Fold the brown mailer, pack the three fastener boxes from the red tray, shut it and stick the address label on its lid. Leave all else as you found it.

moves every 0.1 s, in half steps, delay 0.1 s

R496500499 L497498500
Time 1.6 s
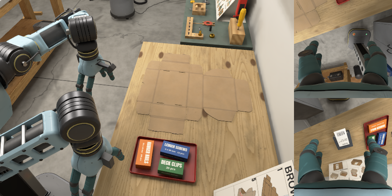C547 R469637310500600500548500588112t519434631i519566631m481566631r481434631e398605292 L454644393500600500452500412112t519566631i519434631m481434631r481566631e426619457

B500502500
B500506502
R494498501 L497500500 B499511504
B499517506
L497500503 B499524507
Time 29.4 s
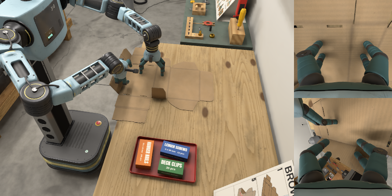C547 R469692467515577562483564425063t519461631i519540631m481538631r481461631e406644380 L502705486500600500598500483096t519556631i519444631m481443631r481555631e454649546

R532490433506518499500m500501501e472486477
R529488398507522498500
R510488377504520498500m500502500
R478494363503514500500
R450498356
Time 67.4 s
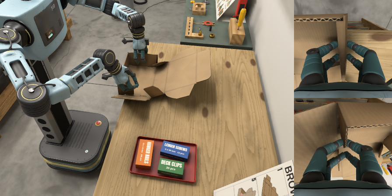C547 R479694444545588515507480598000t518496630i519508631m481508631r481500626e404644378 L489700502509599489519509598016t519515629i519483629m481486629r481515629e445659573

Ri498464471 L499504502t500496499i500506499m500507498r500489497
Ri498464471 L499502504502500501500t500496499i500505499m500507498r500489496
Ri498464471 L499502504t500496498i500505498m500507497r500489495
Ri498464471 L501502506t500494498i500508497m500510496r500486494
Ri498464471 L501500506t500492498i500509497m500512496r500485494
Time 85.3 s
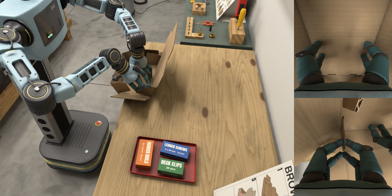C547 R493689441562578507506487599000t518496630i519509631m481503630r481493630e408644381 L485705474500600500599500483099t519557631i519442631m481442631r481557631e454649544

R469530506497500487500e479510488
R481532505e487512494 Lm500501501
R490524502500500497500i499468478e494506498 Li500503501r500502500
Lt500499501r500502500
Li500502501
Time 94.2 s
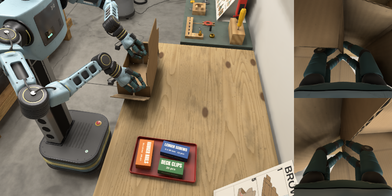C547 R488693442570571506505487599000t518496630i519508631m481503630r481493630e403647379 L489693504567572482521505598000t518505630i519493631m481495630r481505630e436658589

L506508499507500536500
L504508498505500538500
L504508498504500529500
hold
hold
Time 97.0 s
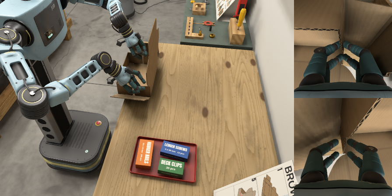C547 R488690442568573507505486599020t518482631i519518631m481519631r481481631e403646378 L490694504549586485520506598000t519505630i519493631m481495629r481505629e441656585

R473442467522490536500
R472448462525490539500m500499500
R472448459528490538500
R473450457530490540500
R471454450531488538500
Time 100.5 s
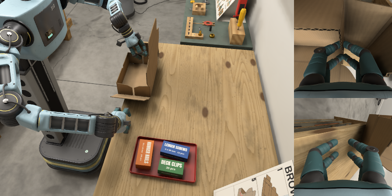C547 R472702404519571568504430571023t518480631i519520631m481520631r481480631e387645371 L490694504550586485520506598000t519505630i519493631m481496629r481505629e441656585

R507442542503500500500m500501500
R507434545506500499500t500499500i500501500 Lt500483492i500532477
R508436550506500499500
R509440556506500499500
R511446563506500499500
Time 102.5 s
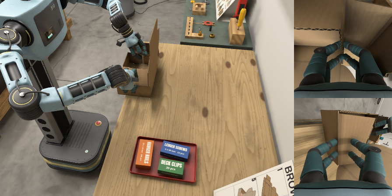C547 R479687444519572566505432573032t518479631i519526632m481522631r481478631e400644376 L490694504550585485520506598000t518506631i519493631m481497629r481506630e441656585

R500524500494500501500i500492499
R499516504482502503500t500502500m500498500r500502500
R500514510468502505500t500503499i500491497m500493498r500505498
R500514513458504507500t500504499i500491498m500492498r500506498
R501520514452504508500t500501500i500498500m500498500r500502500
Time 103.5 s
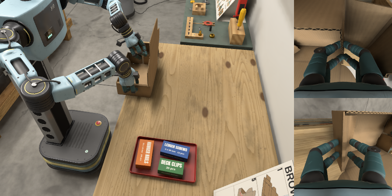C547 R479694446516593533512465593021t518484630i519521630m481518630r481484630e410639381 L490694504550585485520506598000t518506631i519493631m481496629r481506630e441656585

R500540513462504508500t500504499m500493498r500508498
R500538513464504507500t500503499i500501500m500495499r500505499
R500526510t500501499i500500499m500499500r500503499
R499516507485502503500t500503499i500498499m500498500r500506498
R499508502t500509497i500490497m500491497r500514495
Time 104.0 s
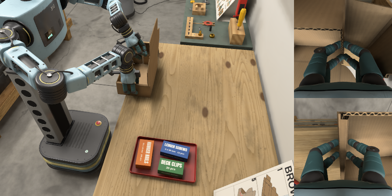C547 R479700446512599508516491598020t518483630i519519630m481515630r481483630e418638389 L490694504550585485520506598000t518506631i519493631m481496629r481506630e441656585

R498504499i500489497m500489496r500516494
R498502499t500510497i500489497m500488496r500517494
R498500496t500509497i500491496m500488495r500515494
R498500496t500509497i500491496m500489495r500515494
R498500496i500490496m500487495r500516494
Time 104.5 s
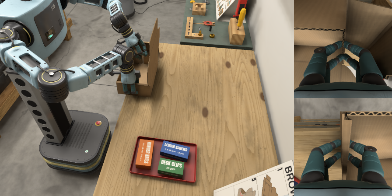C547 R479701446512599505516493598005t518490628i519511628m481510629r481490628e419638390 L490694504550585485520506598000t518506631i519493631m481496629r481506630e441656585

Rt500509497i500488495m500485494r500516493
Rt500509496i500486494m500483492r500517492
Rt500509496i500484493m500481491r500518491
Rt500510495i500483491m500480490r500518490
Ri500482491m500479489r500519489
Rt500511494i500481489m500478488r500521488
Rt500512494i500480489
Ri500479488m500476487r500522487
Rt500513493i500478487m500475485r500523486
Rt500514493i500477486m500474485r500524485
hold
R498500499499500502500t500512494i500479489m500476487r500522487
R498502499490500502500t500509496i500484492m500481490r500518491
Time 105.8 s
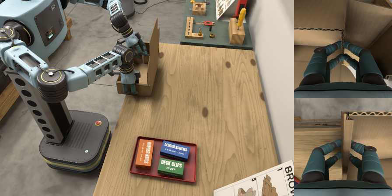C547 R479701445512599505516493598003t518492628i519511628m481511629r481491628e418638389 L490694504550585485520506598000t518506631i519493631m481496629r481506630e441656585

R500504500479502504500t500507497i500487494m500484492r500515493
R499504502472502506500t500505498i500489495m500487494r500512494
R500506503472502506500t500504498i500491496m500489495r500510495
R500506500481502505500t501503499i500492497m500490496r500509496
Ri500493497m500492497r500509496
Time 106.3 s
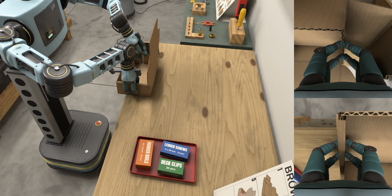C547 R479701446509599491517507598005t518490629i519511628m481510629r481490629e422637394 L490694504550585485520506598000t518506631i519493631m481496629r481506630e441656585

Rt500503499i500495498m500493498
Rm500494498r500509497
Rr500508497
Ri500496498
R498506496501500493500t500502500i500497499m500496499r500506498
R497508497502498481500t500501500i500498500m500497499r500505498
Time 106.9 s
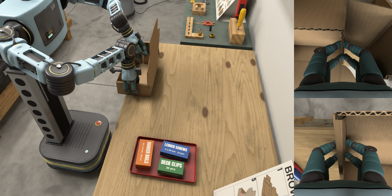C547 R479701446509599488517510598006t518490629i519512627m481511629r481490629e424636396 L490694504550585485520506598000t518506631i519493631m481496629r481506630e441656585

R495508496504496470500i500499500m500498499r500504498
R495508496506496464500t501500500i500499500m500498500r500503499
R494508498509494461500t500499500
R494508498509494461500r500502499
R493506499509494458500i500501501m500496499
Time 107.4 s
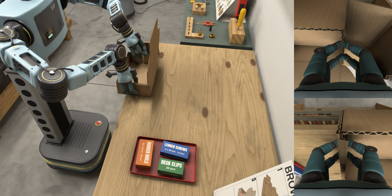C547 R479702445530595492517503599008t519489629i519513628m481512630r481490629e419637389 L490694504550585485520506598000t518506631i519493631m481496629r481506630e441656585

R493506499509494458500
R494504501508496465500
hold
Rm500496498
hold
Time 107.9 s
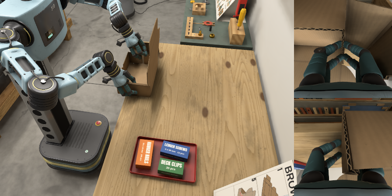C547 R478703445551586498513494599009t518489629i519514629m481513630r481490629e411640383 L490694504550585485520506598000t518506631i519493631m481496629r481506630e441656585

Rm500497498
Ri500501500m500498499r500501500 L500500500500500500500
hold
Li499532476
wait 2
Lt501485492i499530480m500524485r500474484
Lt500493497i499515492m500511494r500488494
Rt500501500i500499500m500496499r500503499 Lt500501500i500499500m500499500r500501500
Lt500502500i500497500m500497500r500503500
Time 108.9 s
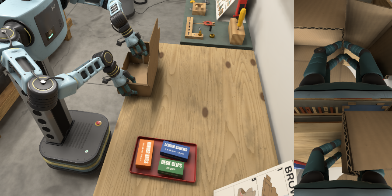C547 R478703445552586498513494599009t518489629i519514629m481513630r481489630e411640382 L490693504550585485520506598000t518506631i519493631m481496629r481507630e441656585

Lt500504500i500496500m500496500r500504500
Rt500501500m500496499 Lt500508500i500493500m500490501r500508500
Rr500504499 Lt500508500m500488502r500509500
Ri500499500 Lt500505500i500496500r500508500
L497498500t500501500i500500499m500498501
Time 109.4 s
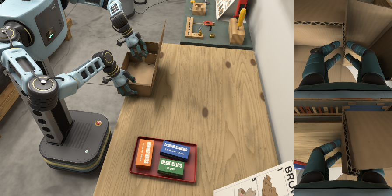C547 R478703445552586498513494599009t518489630i519514629m481512630r481490630e411640382 L490694504550586485520506598014t518515631i519485631m481486630r481515630e441656585

L497470495499500504500t500499500i500501500r500503501
Rm500495498 L497434487497502510500m500500501r500503500
L503420471495504522500t500497499i500504499m500504499r500496499
L512428453491506534500t500492497i500512495m500512495r500487496
Ri500499500 L521446440489506542500t500488495i500518492m500518492r500481493
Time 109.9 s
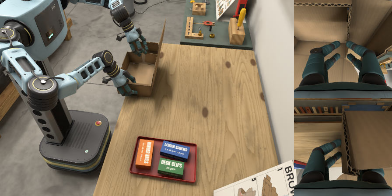C547 R478703445552586498513494599008t518489630i519514629m481512630r481490630e411640382 L490685501543589483520509598010t518513630i519487630m481486631r481517630e443654583

L526456433488506547500t500503501i500496501m500497501r500500501
L525460422486506548500i500491504
L522464410485508547500
Rm500496499 L512474391487506538500t500502501
L499490375491504526500
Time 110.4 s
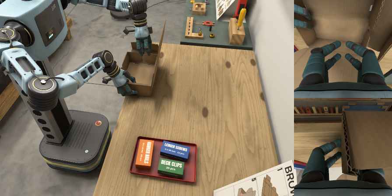C547 R478703445552586498513494599008t518489630i519514629m481512630r481490630e411640382 L495677486511596473519525595011t518514631i519487631m481487630r481514630e452650566

L486504365496502515500
L479514359
L476524365
L476532377
L481546410
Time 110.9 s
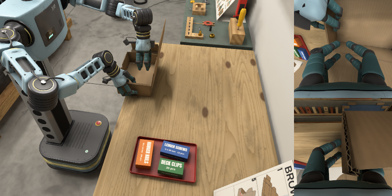C547 R478703445552586498513494599008t518489630i519514629m481512630r481490630e411640382 L492678459500596471518529594012t518514631i519486631m481486631r481514631e455646541

L489554447
Rm500495498 L495554478
L498544496
L499534502
Rm500496498 L497530503
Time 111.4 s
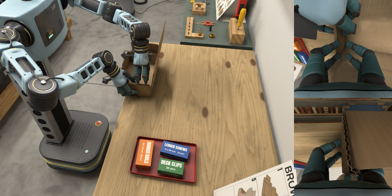C547 R478703445552586498513494599008t518490630i519514629m481512630r481490630e411640382 L491687449501595470518529594012t518514631i519486631m481486631r481514631e453647531

L497532503
hold
Li500499502
L499526502i500499503
hold
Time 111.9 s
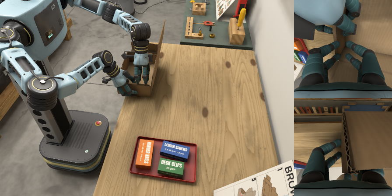C547 R478703445552586498513494599008t518489630i519513629m481512630r481490630e411640382 L491688449500595468517531593013t518514631i519485629m481486631r481514631e453648532

Li500500504
hold
hold
Rt500504498i500497499m500494498r500508496 L495470516t500506500i500488503m500491501r500506501
Rt500510495i500486494m500484493r500518491 L491438536500500497500i500486502m500490501
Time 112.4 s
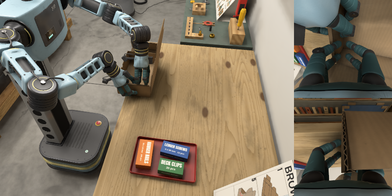C547 R478703445551586499513494599008t518489630i519514629m481511630r481489630e411640382 L491691449501595470518529594009t518515631i519489631m481487630r481515631e452649532

Rt500517491i500475487m500474485r500528483 L486424571498500493500t500505500i500485501r500505500
Rt500517491i500474486m500472483r500529482 L479434602499500489500i500494499m500498500r500503500
Ri500475486 L477448623499500486500i500501498
L477456633499500486500
L481462637497500487500i500503499
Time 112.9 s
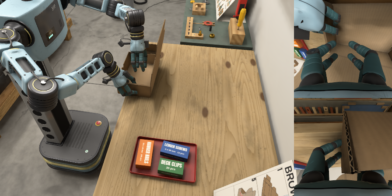C547 R478703445552586499513494599003t518492628i519512628m481510629r481491629e411640382 L488679465508595469519530594028t518521631i519477632m481479631r481521631e455649547

Rm500472483 L487468639496502492500
L500474639493502496500
L510482640492502501500
L517486640490502502500
L521488641491502505500
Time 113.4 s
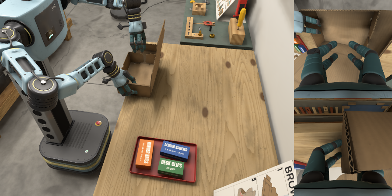C547 R478703445552586499513494599003t518492628i519512628m481510629r481491629e411640382 L487673493512592463522534592026t518521631i519479631m481479631r481521631e449651574

L523494643486504507500
L523502640481504508500
L521520633474504510500
L519536622466504513500
L518556608462506515500
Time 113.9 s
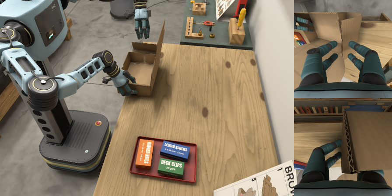C547 R478703445552586498513494599003t518492628i519512628m481510629r481491629e411640382 L492673520506587451522547586026t518521631i519479631m481479631r481521631e436649595

L515570592460506517500
L511584566469504513500
L505594538478502508500
L500598510486502504500
L495594491490500502500
